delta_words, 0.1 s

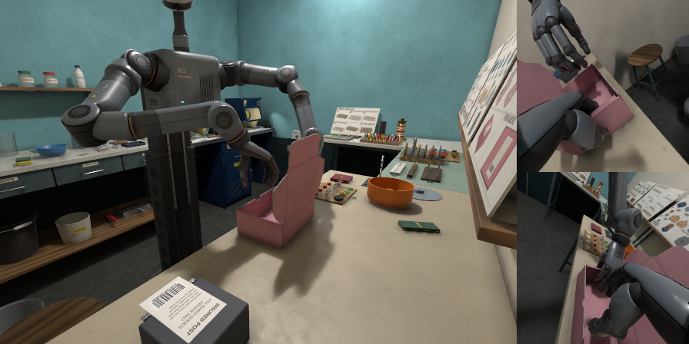R -8 248 702, -1 100 -3, 90 2 44, 50, tips 17 14 123, 27 80 125, 6 80 124, -16 80 121. L 116 344 781, 0 100 1, 58 0 82, 4, tips 17 -48 121, 25 -68 124, 6 -68 123, -14 -68 121. Base. Camera 1204, 0 30 96, 100 1 0

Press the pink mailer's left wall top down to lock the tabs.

R right 16 up 3 away 13 tipaway 1 cw 12 tipright 1t500500500i500501499m500500500r500500500 L right 24 down 1 near 3 tipaway 1 ccw 1 close 4t504478488i499516495m500507498r500504499 B500500500
